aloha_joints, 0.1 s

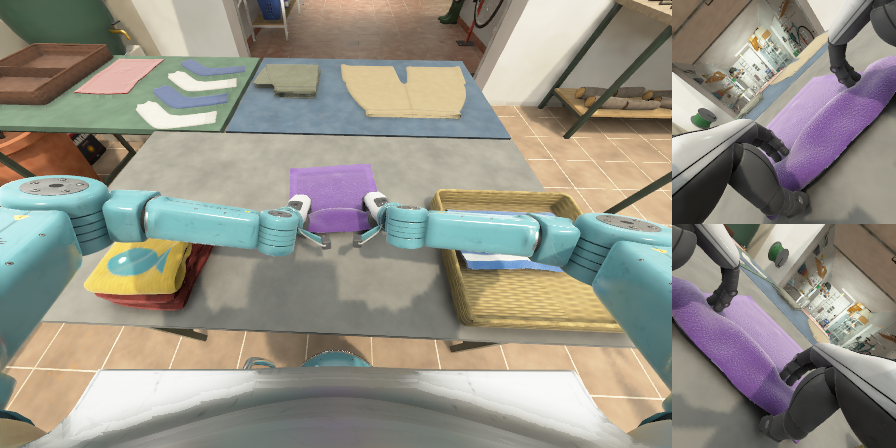R joints 66 35 -91 112 11 -71 83, 503 -92 822, 18 3 -98, 97 13 18, 56, tips 15 12 124, 21 82 125, 4 83 125. L joints 78 30 -106 113 13 -77 100, 494 84 822, 19 -1 -98, -98 3 -19, 56, tips 15 -12 124, 21 -83 126, 4 -82 125. Torso joints 288. Base. Head 0 56. Camera 147 0 1331, 56 0 -83, 0 -100 0
[1.357, 0.524, -1.848, 1.968, 0.232, -1.350, 1.747, 0.59, 0.015, -0.012, 0.124, 0.021, -0.083, 0.126, 0.004, -0.082, 0.125, 1.148, 0.614, -1.580, 1.958, 0.185, -1.244, 1.445, 0.58, 0.015, 0.012, 0.124, 0.021, 0.082, 0.125, 0.004, 0.083, 0.125, 0.288, 0.000, 0.000, 0.000, 0.001, 0.979]

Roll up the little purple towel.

[1.352, 0.523, -1.851, 1.968, 0.207, -1.355, 1.755, 0.37, 0.015, -0.024, 0.124, 0.021, -0.072, 0.126, 0.004, -0.070, 0.125, 1.141, 0.617, -1.582, 1.960, 0.158, -1.242, 1.452, 0.37, 0.015, 0.024, 0.124, 0.021, 0.070, 0.125, 0.004, 0.071, 0.125, 0.288, 0.000, 0.000, 0.000, 0.003, 0.977]
